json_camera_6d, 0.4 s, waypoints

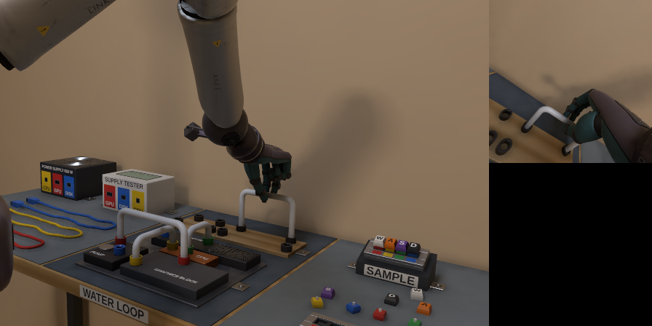R 46 61 970, 16 88 45, 52 -46 72, 8, tips 15 36 125, 24 59 125, 6 59 125, -10 40 60, -21 39 55. Camera 328, 4 -98 -17
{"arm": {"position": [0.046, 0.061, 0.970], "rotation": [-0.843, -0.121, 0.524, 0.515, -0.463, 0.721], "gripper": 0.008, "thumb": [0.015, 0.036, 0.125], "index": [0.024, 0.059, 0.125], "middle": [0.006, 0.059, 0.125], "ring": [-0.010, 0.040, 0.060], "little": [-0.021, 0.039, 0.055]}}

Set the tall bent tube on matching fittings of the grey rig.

{"arm": {"position": [0.046, 0.045, 0.967], "rotation": [-0.843, -0.121, 0.524, 0.515, -0.463, 0.721], "gripper": 0.000, "thumb": [0.015, 0.042, 0.123], "index": [0.024, 0.056, 0.124], "middle": [0.006, 0.057, 0.124], "ring": [-0.010, 0.041, 0.058], "little": [-0.021, 0.040, 0.053]}}
